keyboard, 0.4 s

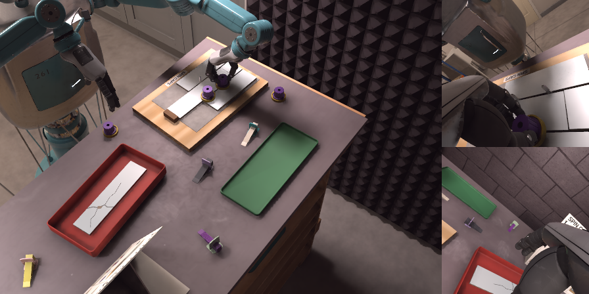R -332 881 871, 0 100 0, 69 0 -72, 96, tips 15 -12 123, 21 106 124, 4 106 125. L -30 1068 1106, -1 100 -1, 99 0 -14, 19, tips 22 -29 124, 24 -66 125, 5 -61 124. Base. Camera 1130, -3 79 62, 100 3 0

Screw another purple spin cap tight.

L> a4 r10 s2 z3 thumb 10 18 5 index 1 -11 3 middle -1 -5 1
